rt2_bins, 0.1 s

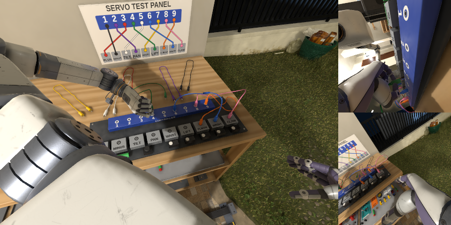R 426 -143 106, -21 82 -53, 98 15 -15, 96, tips 15 -12 123, 21 106 124, 4 106 125, -13 107 122, -28 104 102. L 378 358 71, 71 -54 -45, 61 79 1, 2, tips 18 -34 106, 19 -57 108, 6 -45 62, -10 -43 56, -22 -42 51. Base. Head 40 50. Camera 109 50 526, 49 41 -77, 64 -77 0

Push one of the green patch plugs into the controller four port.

0 128 128 128 128 128 128 0 128 128 128 128 128 128 128 128 128 128 128 128 128 128 128 128 128 128 128 128 128 255 128 128 128 128 128 128 128 128 128 128 128 128 128 128 128 128 128 128 128 128
